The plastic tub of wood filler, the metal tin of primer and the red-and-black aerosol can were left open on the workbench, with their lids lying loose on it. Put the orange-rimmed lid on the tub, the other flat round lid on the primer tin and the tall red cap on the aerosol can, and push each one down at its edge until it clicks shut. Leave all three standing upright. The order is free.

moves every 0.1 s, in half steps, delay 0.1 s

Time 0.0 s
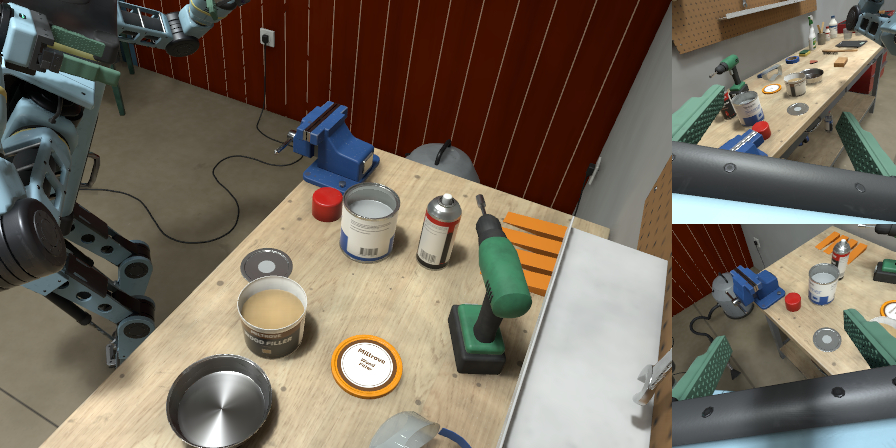C543 R423594434579550536546491412110e407620365 L454611542522507403410539482110e397664621

hold
R512496499
R530488496
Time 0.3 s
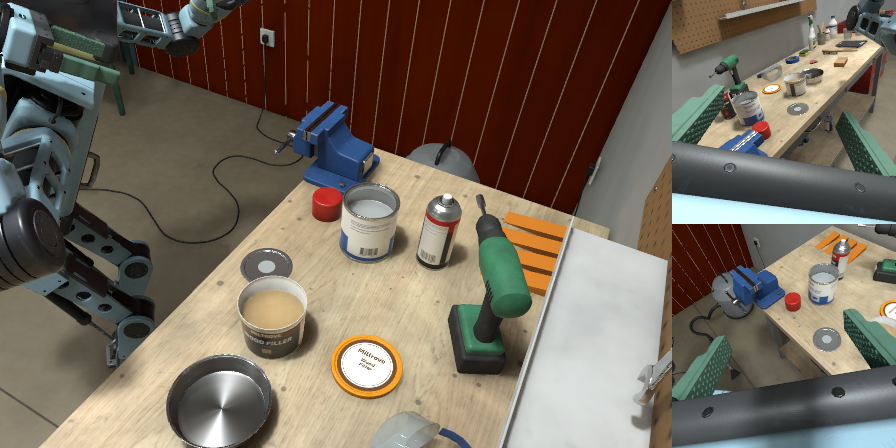C543 R423594434579550536546491412110e407620365 L454611542522507403410539482110e397664621

R558492493500500504500
R581504490500502506500
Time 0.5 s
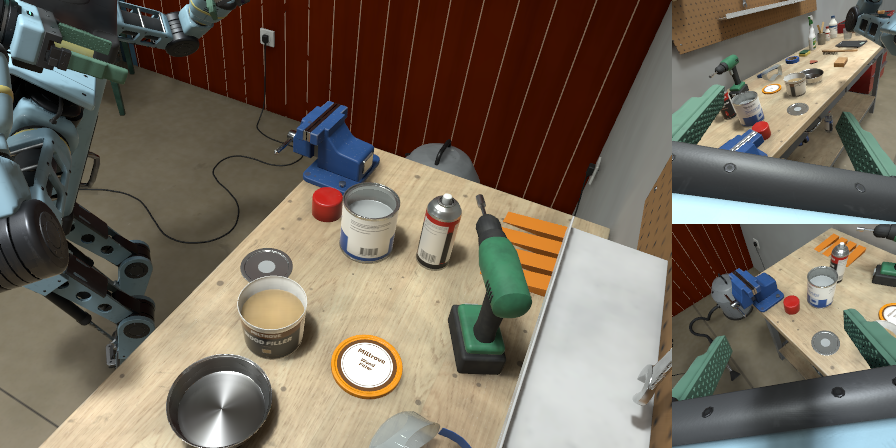C543 R427593433579550536546492412110e408620366 L454611542522507403410539482110e397664621

R593526487500502506500
R591546489500502506500e558576526
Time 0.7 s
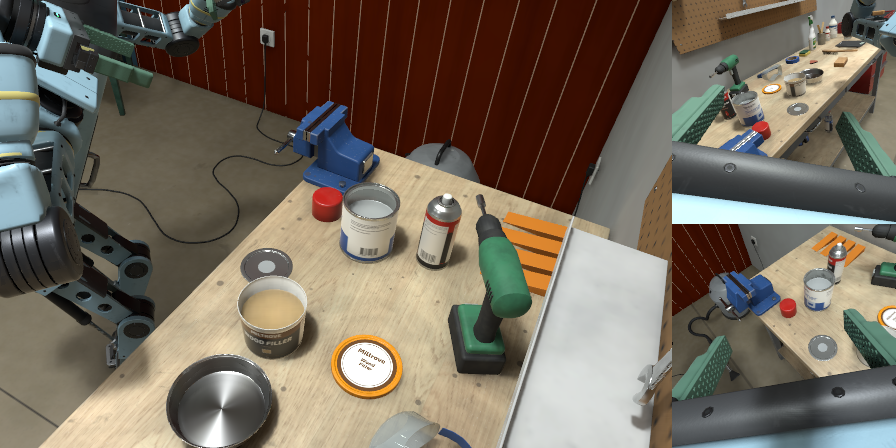C543 R437594432577552535545493411110e412623367 L454611542522507403410539482110e397664621

R583560489498502506500e540584525
R575568490498504506500e518588521
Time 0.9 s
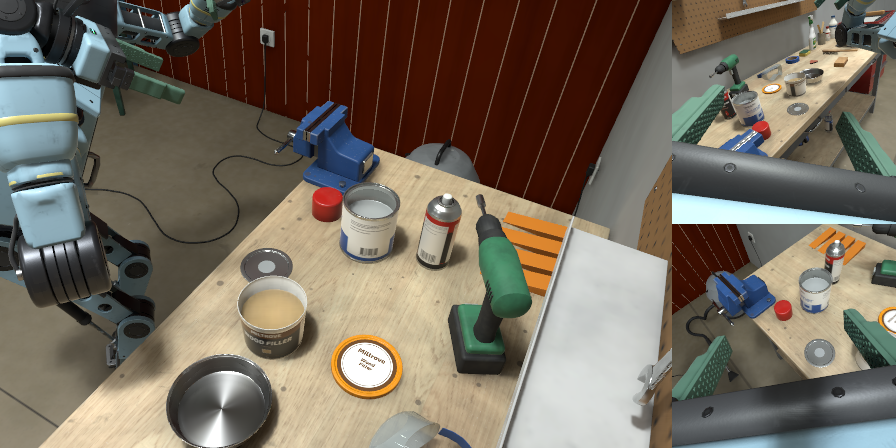C543 R446600431576554535546494411110e419631370 L454611542522507403410539482110e397664621

R573574490500504504500e493588519
R573576490500502504500e473584512
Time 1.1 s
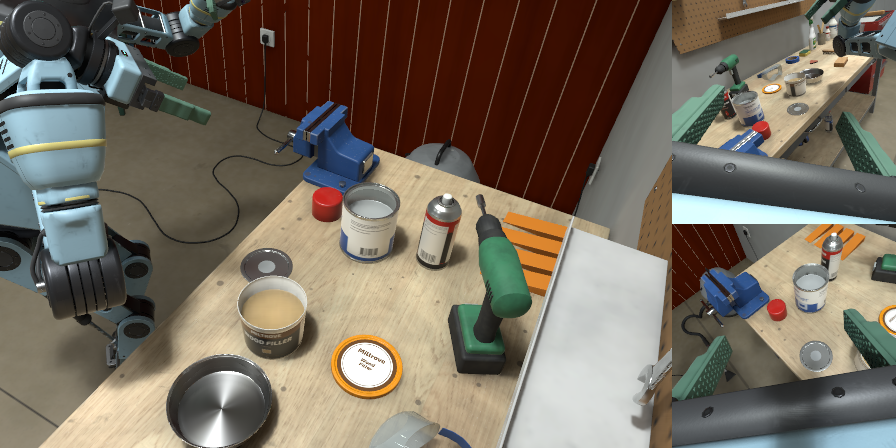C543 R454608430575556534545495411110e421641372 L454611542522507403410539482110e397664621

R569580489500502506500e456574505
R563582489500504506500e446560500
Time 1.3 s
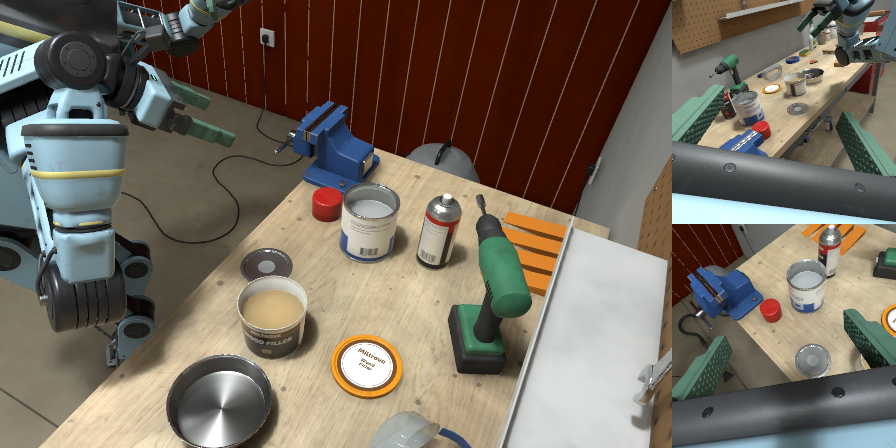C543 R462616429574558534545496411110e419650374 L454611542522507403410539482110e397664621

R556586492498504506500e448560504
R548592492498502504500e457566519
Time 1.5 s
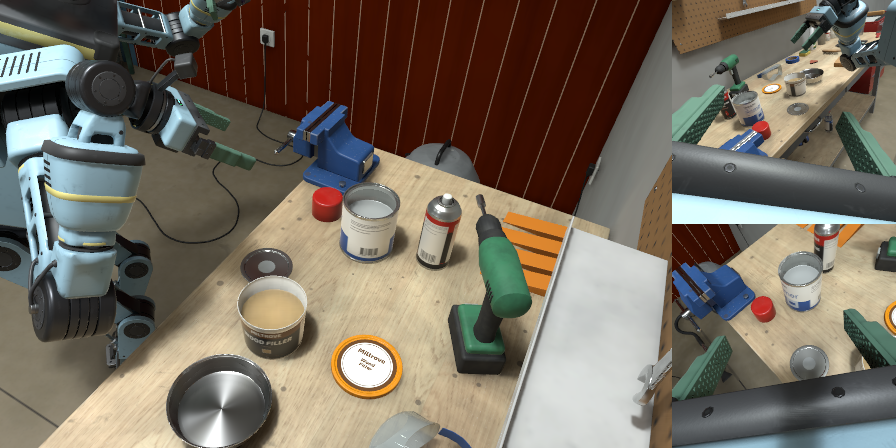C543 R469626428573560533543497410110e413657374 L454611542522507403410539482110e397664621

R536598495500502504500e458576529
R526602496500502506500
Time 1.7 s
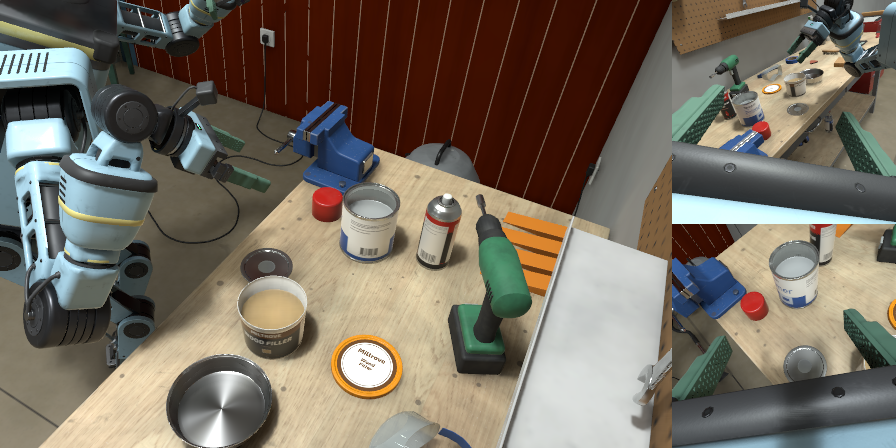C543 R474636427572562532543497410110e408664375 L454611542522507403410539482110e397664621

R518604499500502506500
R514604499500504506500
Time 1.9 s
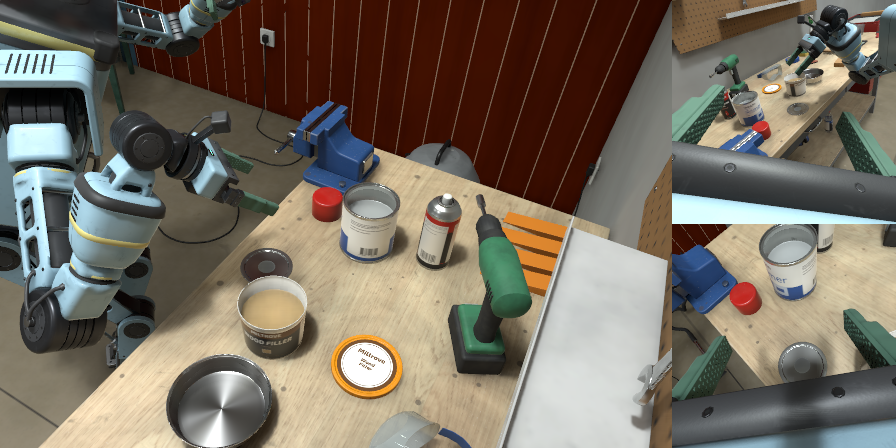C543 R476647427570563532543498410110e403672379 L454611542522507403410539482110e397664621

R512602499498504506500
R512602499498502506500
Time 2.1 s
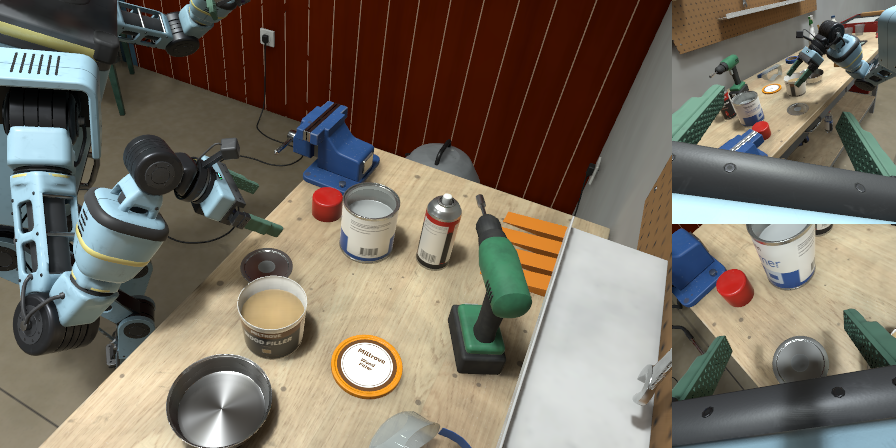C543 R477659427569565531541499409110e397680383 L454611542522507403410539482110e397664621

R510588499500502504500
R506564498
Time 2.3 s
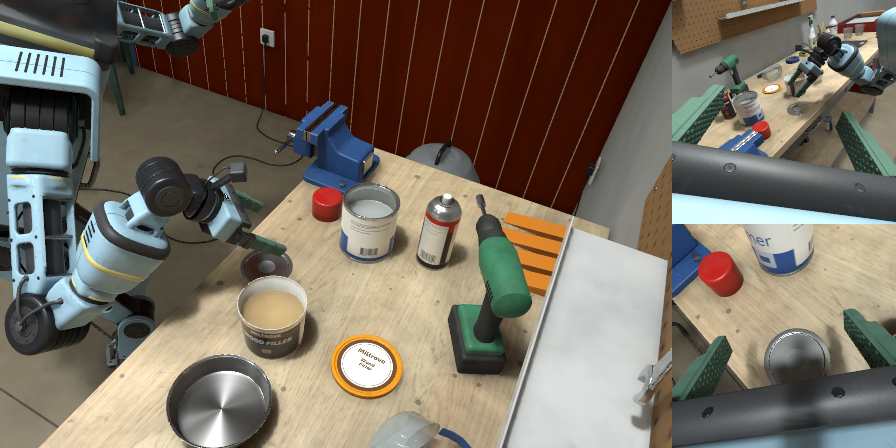C543 R479670426568567531541500409110e391685387 L454611542522507403410539482110e397664621

R504536500
R502514500
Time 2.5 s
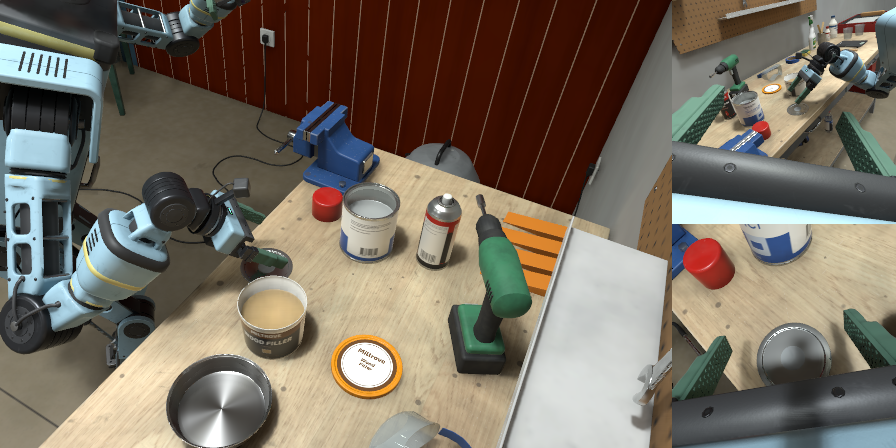C543 R479676426568567530541500409110e387688389 L454611542522507403410539482110e397664621

hold
hold
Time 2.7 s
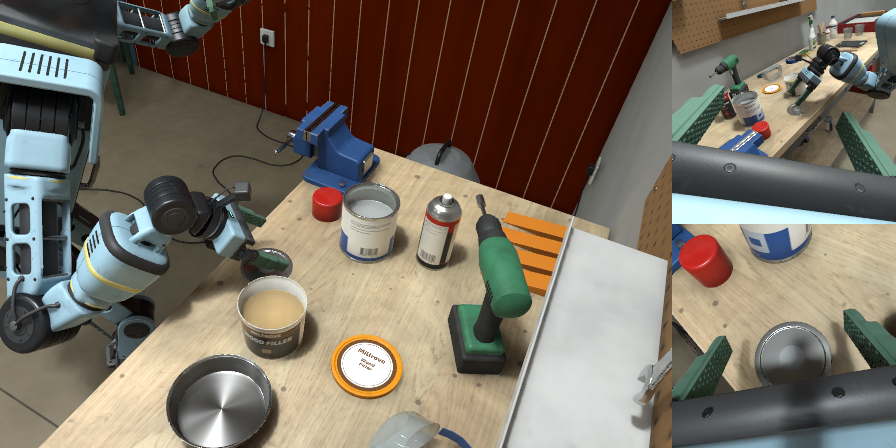C543 R479676426568567530541500409110e386688390 L454611542522507403410539482110e397664621

R498504500
R496524500
R494544500
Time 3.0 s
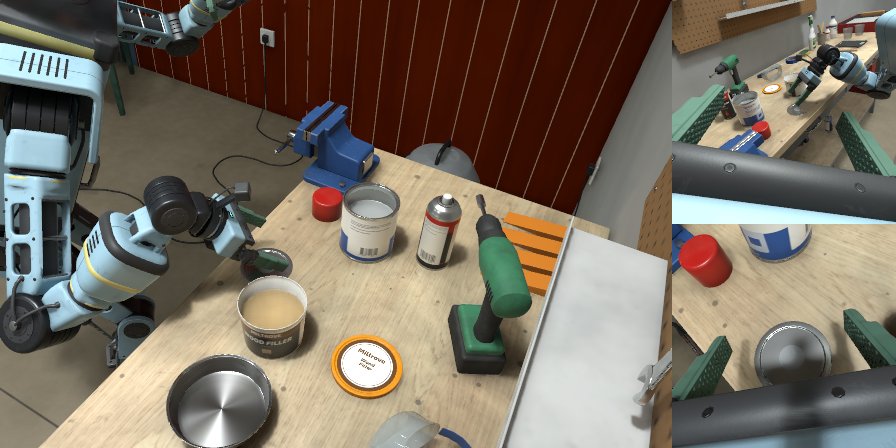C543 R479677426568567530541500409110e385689390 L454611542522507403410539482110e397664621

R494548500
R494542498
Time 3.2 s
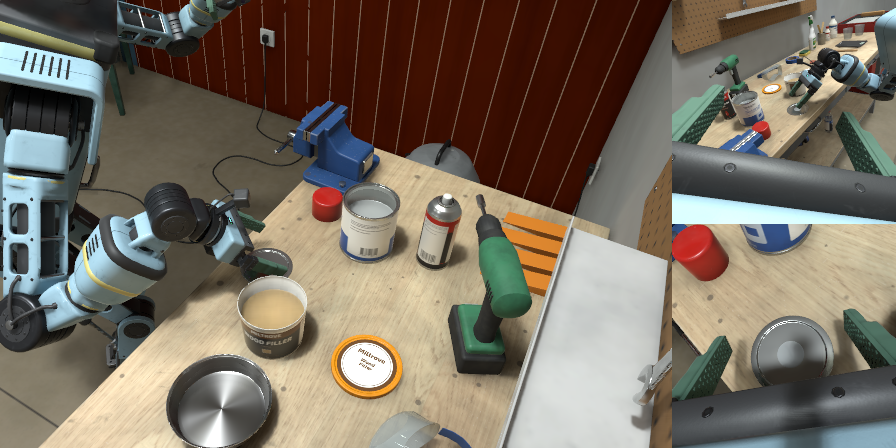C543 R478682426568567530541500409110e382690392 L454611542522507403410539482110e397664621

R496536500
R500528500
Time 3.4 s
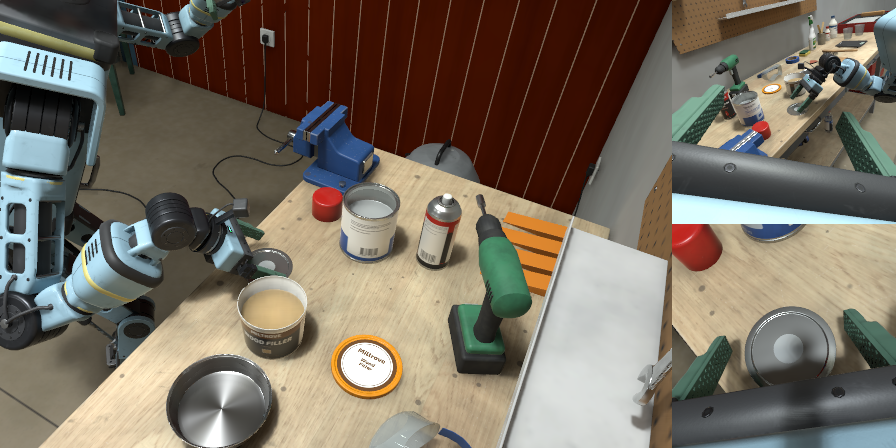C543 R478686426568567530541500409110e378692394 L454611542522507403410539482110e397664621

R500516500
hold
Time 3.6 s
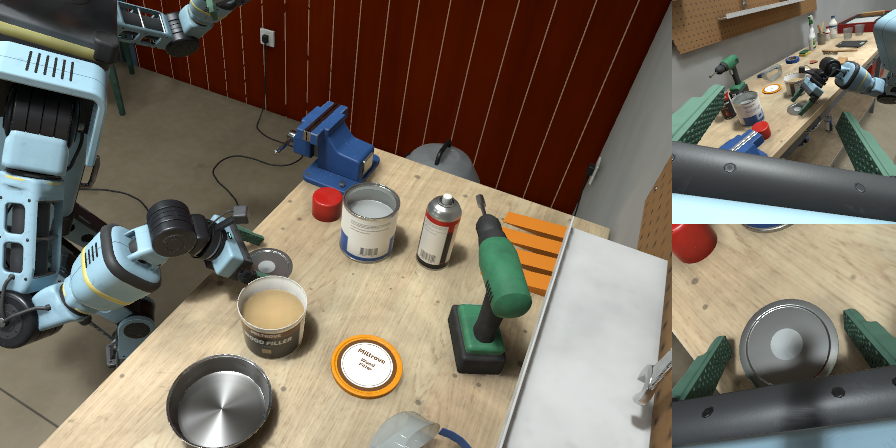C543 R478689426568567530541500409110e376692395 L454611542522507403410539482110e397664621

hold
R500502500500500502478
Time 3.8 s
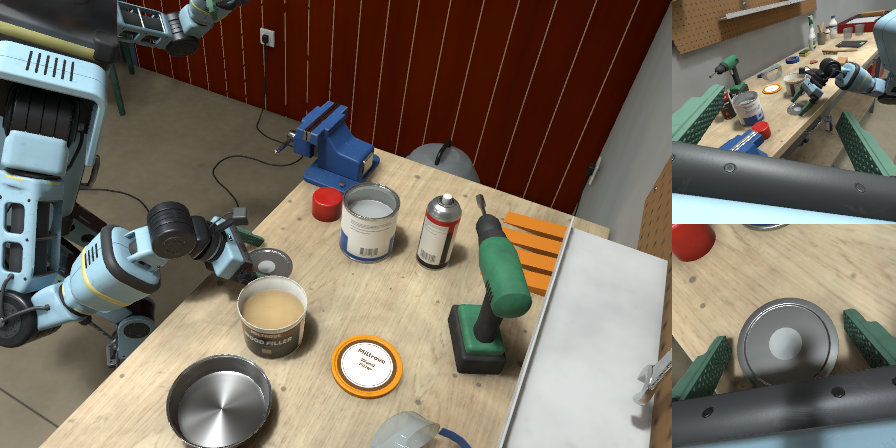C543 R478690426568566530541499409110e376693396 L454611542522507403410539482110e397664621

hold
hold
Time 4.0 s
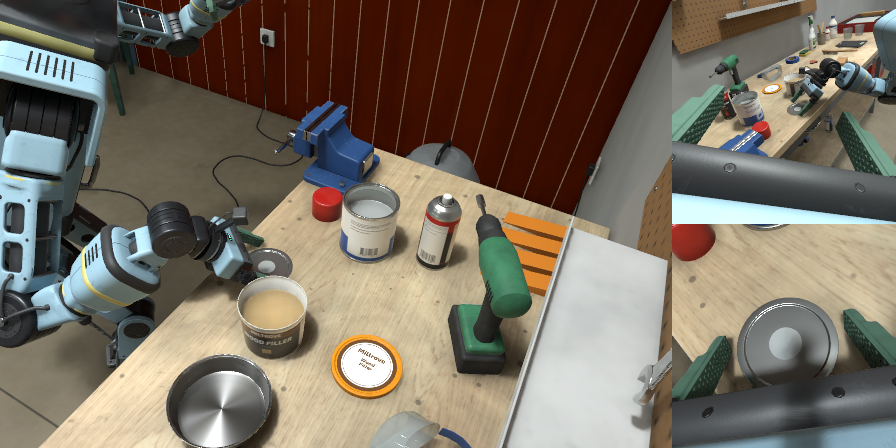C543 R478690426568567530541499409105e376692395 L454611542522507403410539482110e397664621

R500502500502500502500
hold
hold
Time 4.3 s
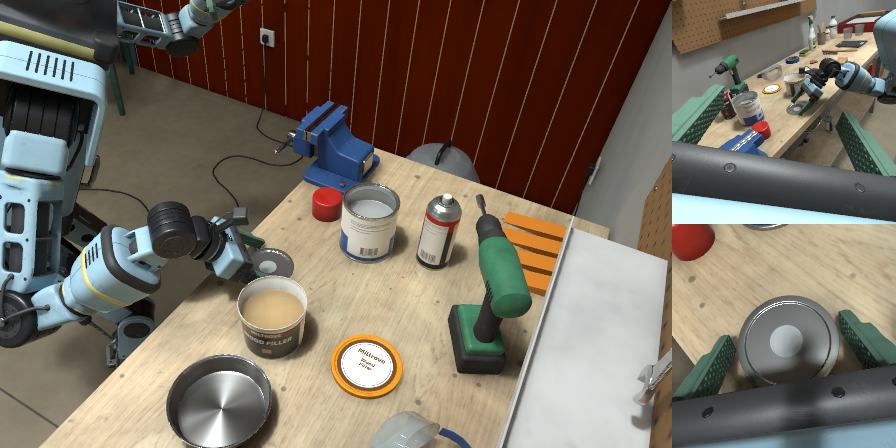C543 R478690426568567530541499409102e376692395 L454611542522507403410539482110e397664621

R504480504
R511456509502502502500
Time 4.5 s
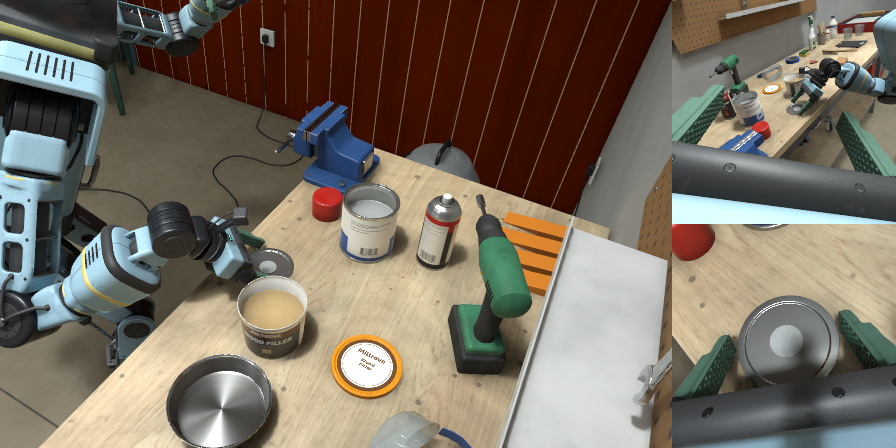C543 R478690426568567530541499409102e376692395 L454611542522507403410539482110e397664621

R521430514500506502500
R532416522500510500500
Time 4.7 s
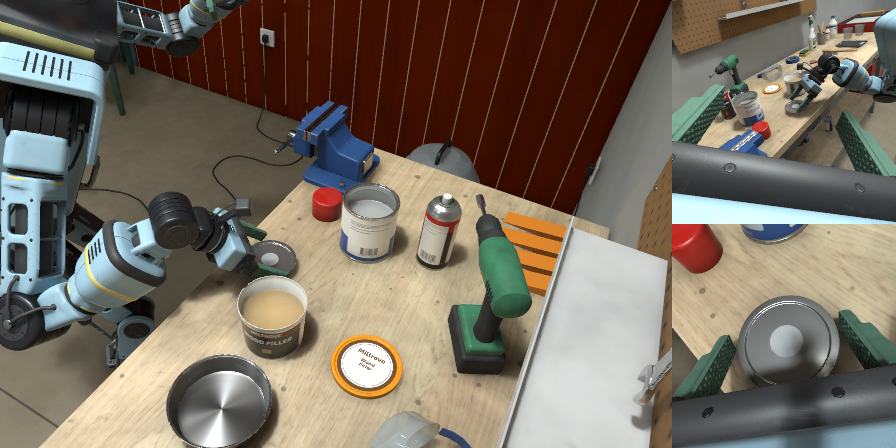C543 R479684427568567530540501408102e380691394 L454611542522507403410539482110e397664621

R540410525500510500500e610462475
R544412529498510500500e619450479
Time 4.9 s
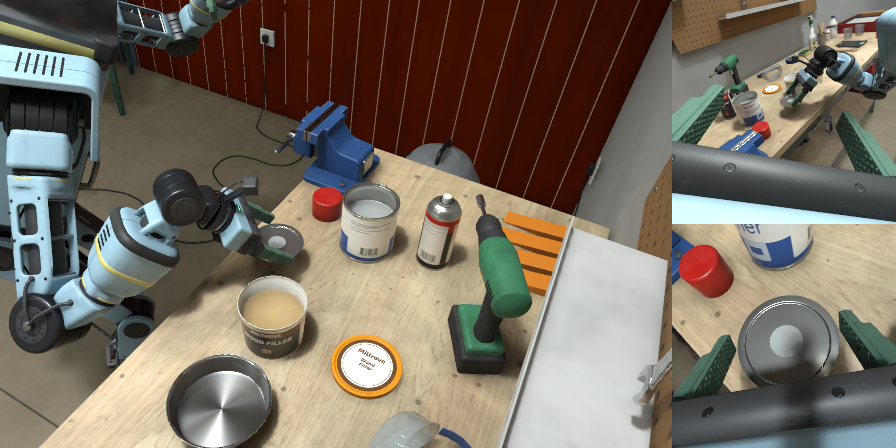C543 R483674430569567527536500407102e390688390 L454611542522507403410539482110e397664621

R553420536500510500500
R562434543500510500500
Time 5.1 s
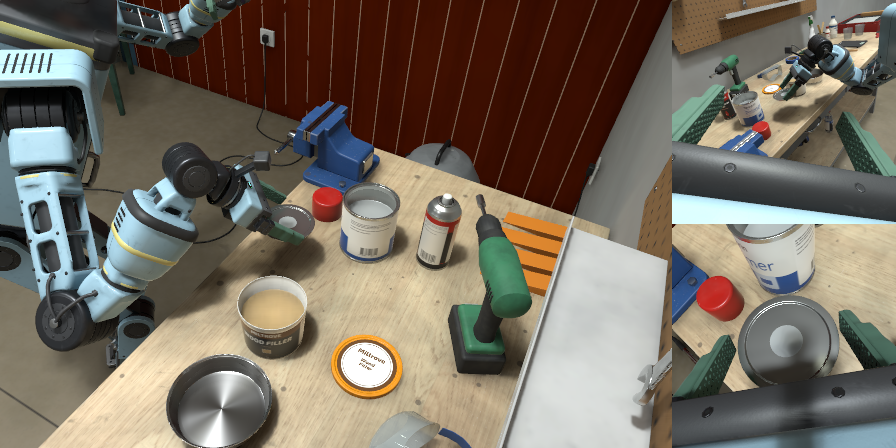C543 R489664433570567524532500405102e403683388 L454611542522507403410539482110e397664621

R572452551500512500500e609444511
R580470554500512500500e599462534
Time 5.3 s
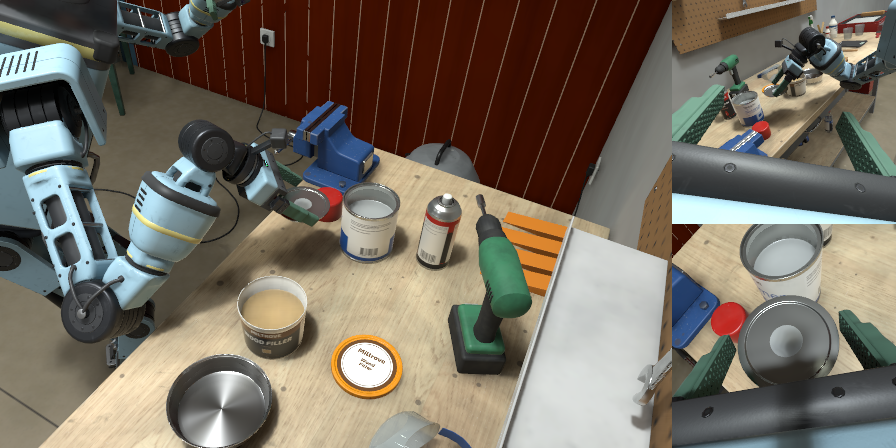C543 R496658438571567521528500404102e415676387 L454611542522507403410539482110e397664621

R583482558502510498500e588478551
R579490558502508498500e577488560
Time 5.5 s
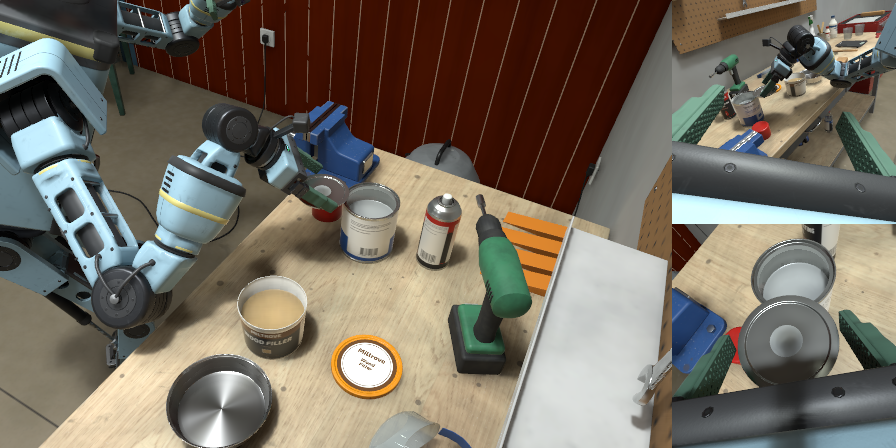C543 R505655444572567517523500403102e427671390 L454611542522507403410539482110e397664621

R564496547e556496554
R545498535500502500500
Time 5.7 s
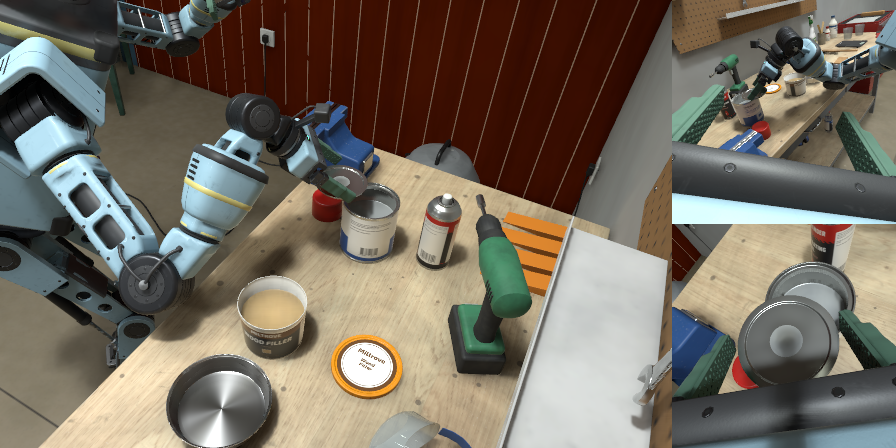C543 R513655450572567515520500402102e435670396 L454611542522507403410539482110e397665621

R522502518
R507502508
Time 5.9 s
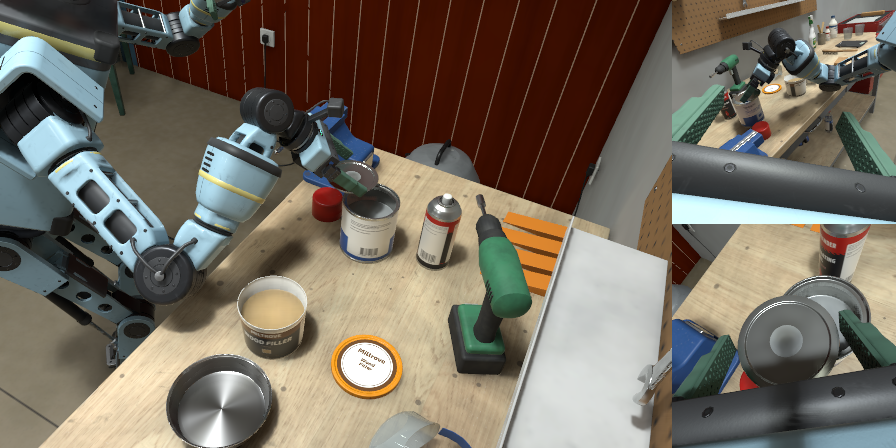C543 R517655453572567515520500402102e440669401 L454611542522507403410539482110e397664621

R500500502500500498500
hold
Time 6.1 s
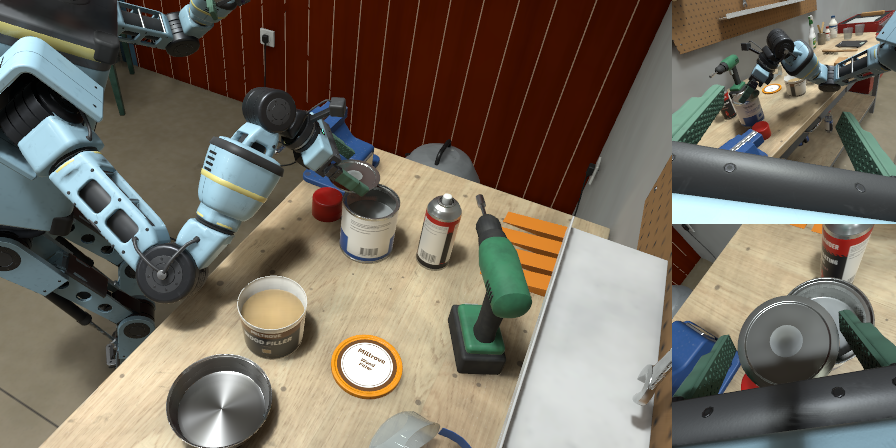C543 R517655453573567515520500402102e440669402 L454611542522507403410539482110e397664621

hold
R511502487
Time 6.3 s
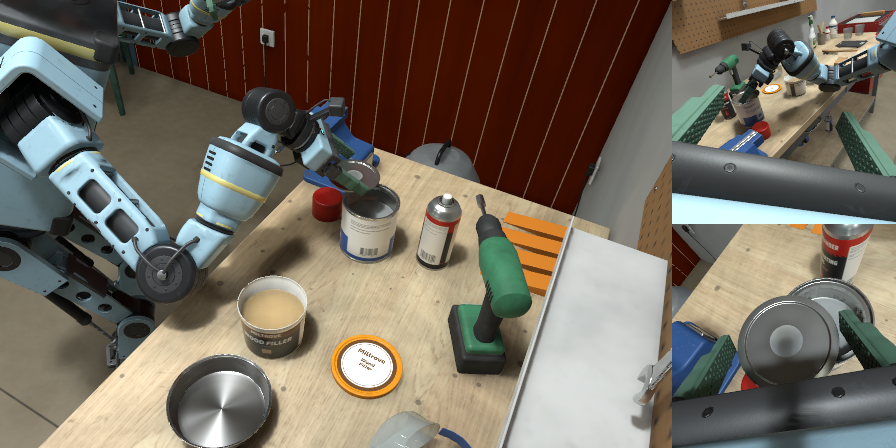C543 R517655453573567514519500402102e440669402 L454611542522507403410539482110e397664621

R522502476
R530504468
